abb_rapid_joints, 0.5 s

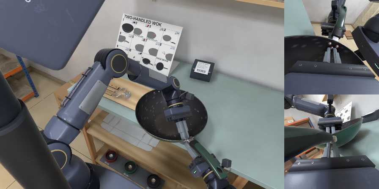R joints 72 71 41 120 63 40 18, 424 -129 55, 54 84 7, 81 -50 -29, 7. L joints -14 67 3 69 31 77 76, 445 -101 68, -56 -62 -54, -82 48 31, 8. Torso joints 527. Base. Camera -70 -199 746, 64 38 -67, 51 -86 0
T_ROB_R: MoveAbsJ [71.8,71.5,40.5,120.2,63.0,40.0,17.9], vmax, fine, tool0;
T_ROB_R: g_MoveTo 7.1;
T_ROB_L: MoveAbsJ [-13.7,66.8,2.8,69.1,30.7,76.8,75.7], vmax, fine, tool0;
T_ROB_L: g_MoveTo 8.3;
Set_torso [527.0];
Set_base [0.0,0.0,0.0];

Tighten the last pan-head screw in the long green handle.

T_ROB_R: MoveAbsJ [71.7,71.5,40.6,120.2,63.0,39.9,17.9], vmax, fine, tool0;
T_ROB_R: g_MoveTo 4.5;
T_ROB_L: MoveAbsJ [-14.0,67.3,2.4,68.4,31.2,77.6,78.3], vmax, fine, tool0;
T_ROB_L: g_MoveTo 9.1;
